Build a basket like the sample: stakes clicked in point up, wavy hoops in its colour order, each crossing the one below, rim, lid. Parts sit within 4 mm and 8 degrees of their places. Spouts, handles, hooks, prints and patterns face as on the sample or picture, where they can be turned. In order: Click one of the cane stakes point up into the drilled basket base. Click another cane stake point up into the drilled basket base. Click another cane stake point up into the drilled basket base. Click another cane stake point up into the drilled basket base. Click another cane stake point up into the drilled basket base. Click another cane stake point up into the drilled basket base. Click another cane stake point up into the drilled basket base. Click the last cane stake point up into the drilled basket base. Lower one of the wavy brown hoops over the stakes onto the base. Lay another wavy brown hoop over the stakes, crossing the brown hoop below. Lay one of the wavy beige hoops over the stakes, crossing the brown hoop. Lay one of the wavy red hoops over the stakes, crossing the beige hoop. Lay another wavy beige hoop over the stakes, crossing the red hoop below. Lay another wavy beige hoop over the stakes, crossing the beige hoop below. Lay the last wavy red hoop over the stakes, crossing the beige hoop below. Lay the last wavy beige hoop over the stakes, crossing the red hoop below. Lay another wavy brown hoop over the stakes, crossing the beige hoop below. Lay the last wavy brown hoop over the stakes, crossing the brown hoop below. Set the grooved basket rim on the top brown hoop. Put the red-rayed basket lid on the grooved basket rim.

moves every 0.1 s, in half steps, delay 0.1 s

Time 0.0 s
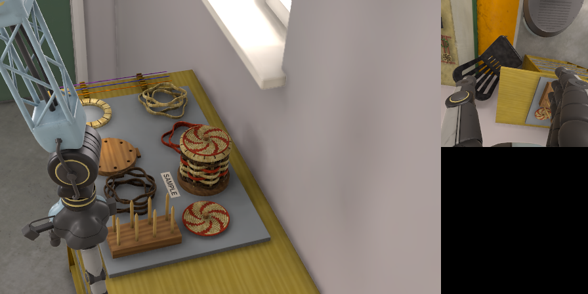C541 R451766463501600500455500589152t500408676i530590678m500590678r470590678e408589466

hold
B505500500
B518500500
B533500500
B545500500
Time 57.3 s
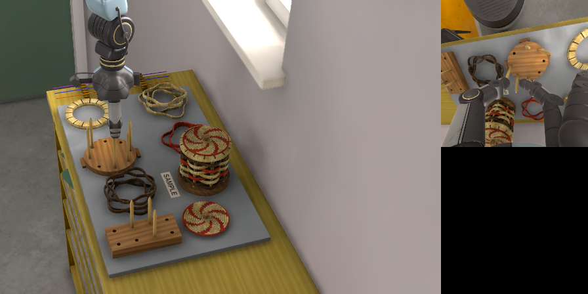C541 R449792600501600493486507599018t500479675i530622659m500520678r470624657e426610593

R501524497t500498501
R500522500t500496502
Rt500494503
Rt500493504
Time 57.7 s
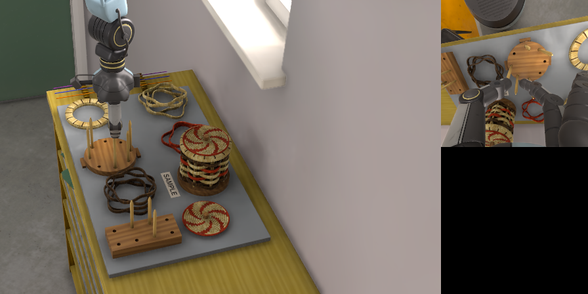C541 R449793600502600492486508599015t500482673i530622659m500520678r470624657e425611595

hold
R499516498t500492505
R499500498
R501480497t500492505
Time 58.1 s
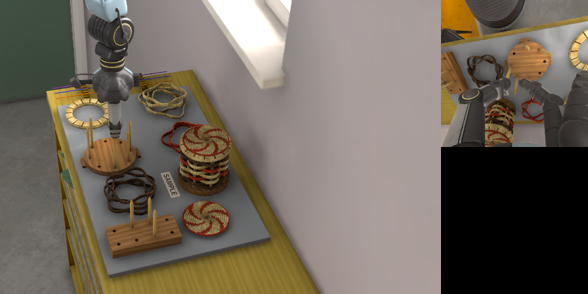C541 R449792600502600492486508599019t500478676i530622659m500520678r470624657e425610594

R503464485504504500500t500494503
R508454469505510502500t500499500
R516460440507514501500t500503498
R523472415507516501500t500504498
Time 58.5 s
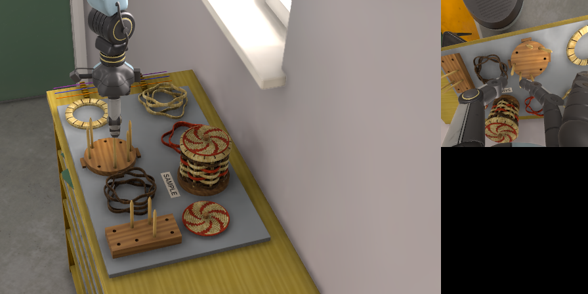C541 R451784594501600495492505600022t500474678i530622659m500520678r470624657e428602584

R527484400507518501500
R528494397508520503500t500502499
R528502397507518501500
R528506399507518501500
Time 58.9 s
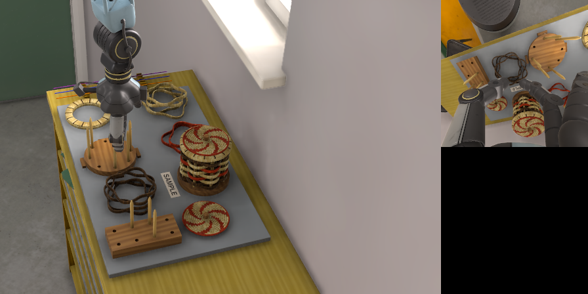C541 R457782572501600500505500600020t500477676i530622659m500520678r470624657e439599563

R524510404509518500500
R524514404508518498500
R525522406506518499500
R524528408506518499500
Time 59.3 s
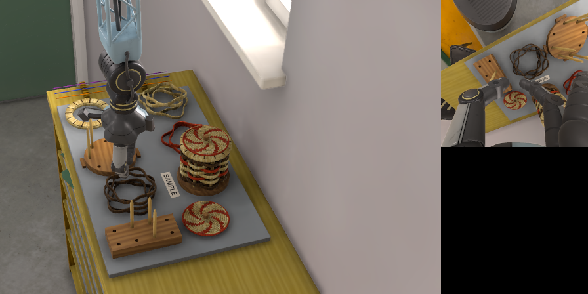C541 R462785551502600506519494598019t500477676i530622659m500520678r470624657e449602539

R520530426506514499500
R513528448504510500500
R507520474502506499500
R502508495
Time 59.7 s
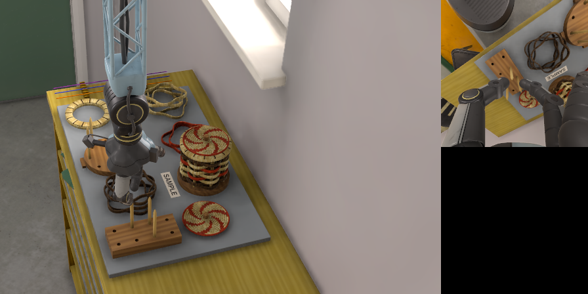C541 R466791539502600509527491596019t500477676i530622659m500520678r470624657e454607523

hold
hold
hold
R499520498
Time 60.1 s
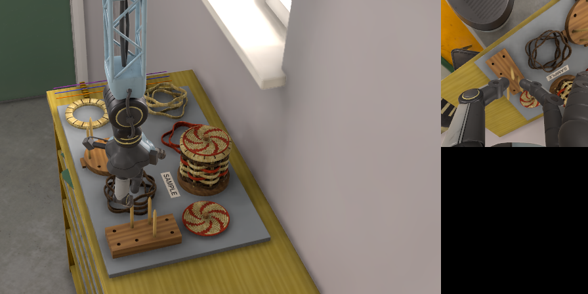C541 R466791539503600509527491596019t500477676i530622659m500520678r470624657e454607524

R499536498
R500542500
R500536500
R499528498
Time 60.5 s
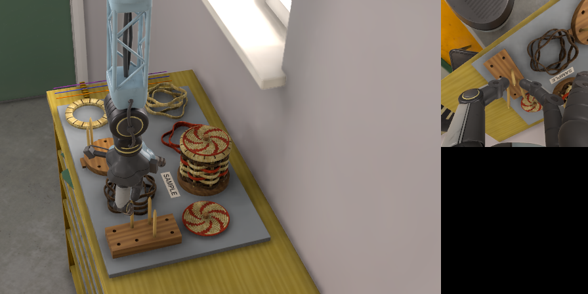C541 R465799539503600509527491596019t500477676i530622659m500520678r470624657e458615525

R500518500
R500508500502502499500
R500502500
R499500498500500500500
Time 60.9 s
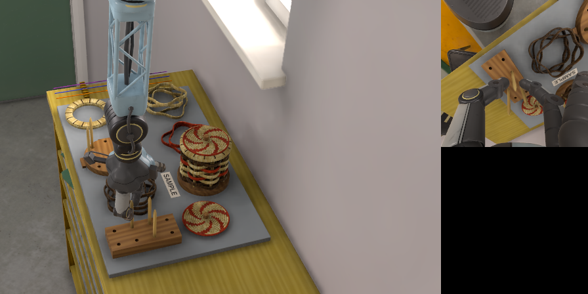C541 R465802539503599510527490596019t500477676i530622659m500520678r470624657e459618524

hold
Rt500502500i500503497m500498500
R500502500t500505500m500495500
R500502500t500505500m500495500
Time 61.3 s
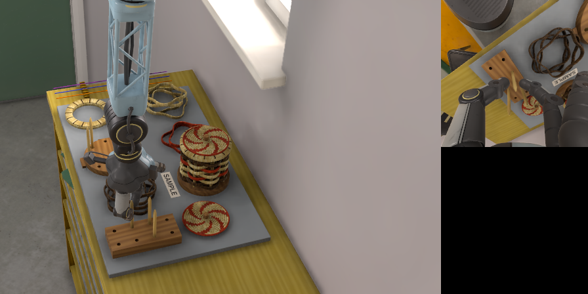C541 R465802539503600509527490596014t500480676i530621660m500517678r470624657e459618524

Rt500505500i500503497m500495500
Rt500505500m500495500
Rt500505500m500495500
Rt500505500m500494500
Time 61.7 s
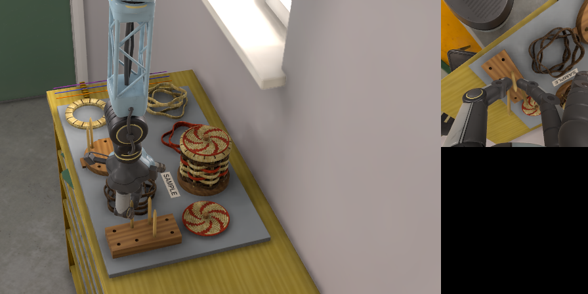C541 R465802539503600509527490596005t500484676i530621661m500513679r470624657e460618524

Rt500504498m500493497r500500501
Rt500511495i500501499m500481491r500496504
Rt500519490i500497503m500471483r500493506
Rt500521489i500494505m500469482r500493506
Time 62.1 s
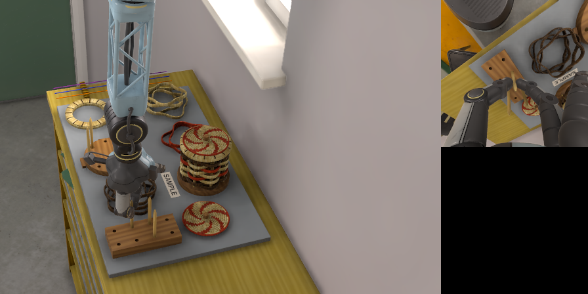C541 R465802539503600509527490596001t500486675i530618663m500511678r470620661e460618524

R500498500i500493505m500468482r500492506
R500480500i500493505r500492506
R500458500i500494504r500492506
R497436504i500493504r500492505
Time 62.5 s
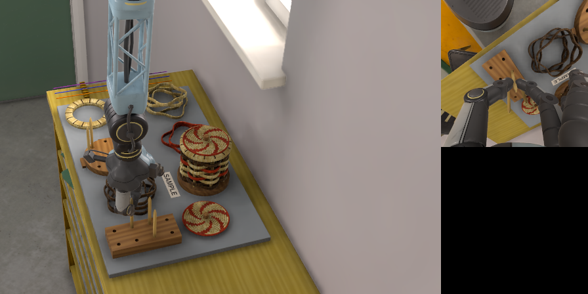C541 R465798539503600509527490596001t500487675i530611668m500511678r470612667e458614524

R494424510i500493504r500492505
R486428530i500493504r500493504
R477440551i500493504r500493504
R467458571
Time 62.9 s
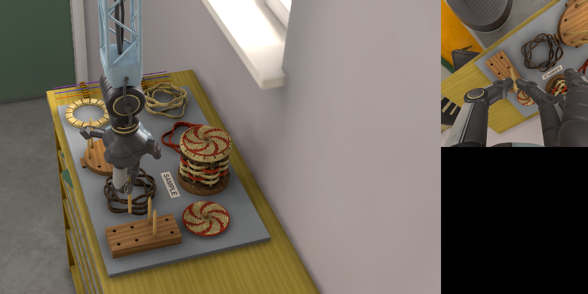C541 R463783545503600509527490596001t500487675i530602673m500511678r470603673e449599528

R459472585i500496502r500495502
R455488591
R456500593i500498501r500497501
R458510592i500498501r500497501
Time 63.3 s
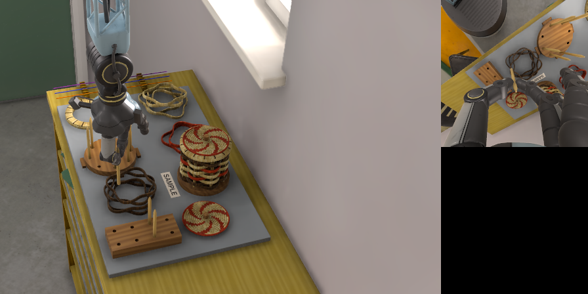C541 R452780567503600509527490596001t500487675i530598675m500511678r470597675e443596546

R458518592
R457526590
R457534586e486534582
R462544579
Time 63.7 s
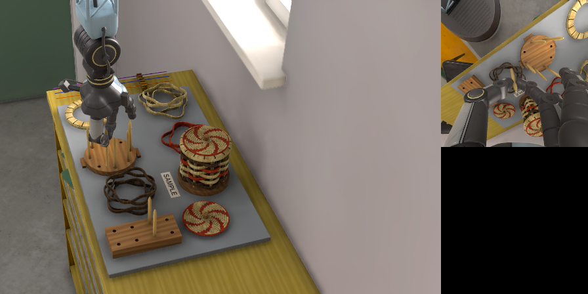C541 R444785584503600509527490596001t500487675i530597676m500511678r470595676e439601566

R467550567
R479548547
R488540524
R497522506
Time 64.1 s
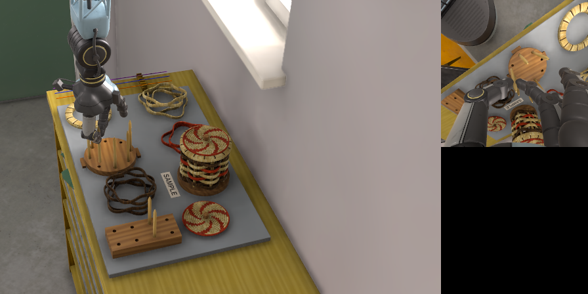C541 R439795595503600509527491596001t500487675i530597676m500511678r470595676e438611578

hold
R500500500
hold
R500500500
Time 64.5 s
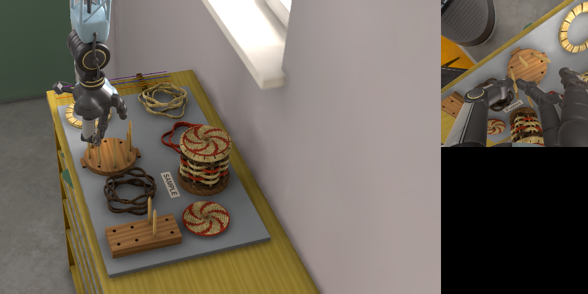C541 R439796595503600509527490596001t500487675i530597676m500511678r470595676e439612578

hold
hold
hold
hold
R498504501
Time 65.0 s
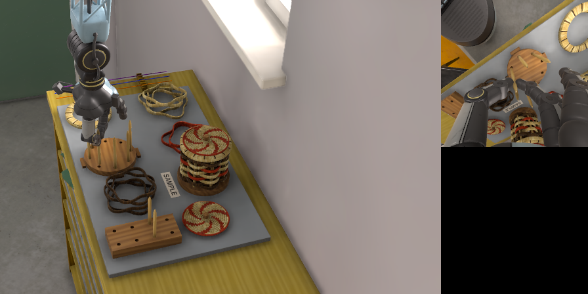C541 R439796595503600509527490596001t500487675i530597676m500511678r470595676e439612578

R497508499
R498510501
R500510500
R500510500
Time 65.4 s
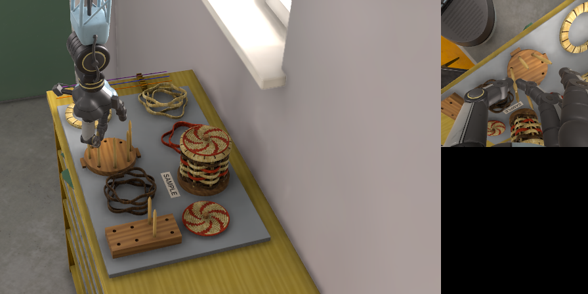C541 R439798595503600509527490596001t500487675i530597676m500511678r470595676e440614579

R499510498
R499512498502500499500
R499512498
R501510497502500499500
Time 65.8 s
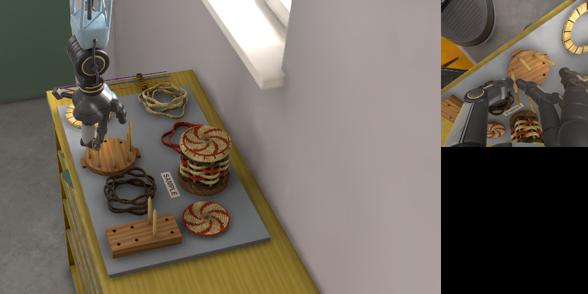C541 R439800595503599510527489596001t500487675i530597676m500511678r470595676e441616578

R499508498
R499510498
R500512500
R500500500
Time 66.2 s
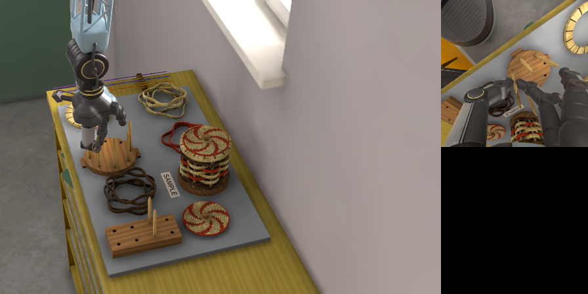C541 R439801595503599511527489596001t500487675i530597676m500511678r470595676e442618578

hold
hold
hold
hold
hold
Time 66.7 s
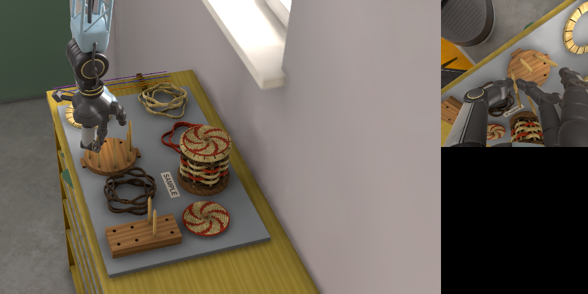C541 R439801595503599511527489596001t500487675i530597676m500511678r470595676e442617578

R500500500t500517493i500499500m500472486
R500498500t500507497m500488495
Rt500500499i500501500m500499500
Rt500500499i500501500m500501500
Rt500500499
R500498500t500500499m500500499
R500486500496500502500t500498500m500501499
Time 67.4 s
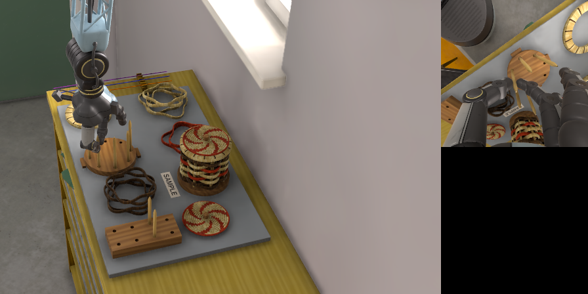C541 R439801595503599511527489596005t500485675i530597676m500513678r470595676e442617578

R500474500490500503500t500494500i500506497m500507499r500507497
R500460504482500505500t500492501i500515491m500508500r500516491
R501454506479500507500t500494501i500520487m500506501r500517490
R505460513480500506500t500498501i500518487m500502501r500516490
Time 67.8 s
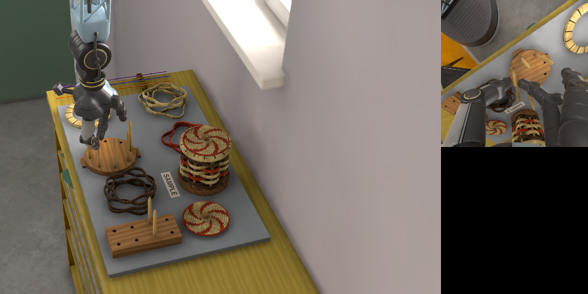C541 R439795595501600502527498596017t500479675i530607671m500520677r470605671e430609587

R506474515486500503500i500513490r500512491
R504486512492500502500i500508494r500510492
Ri500504496r500507494
Rr500505496
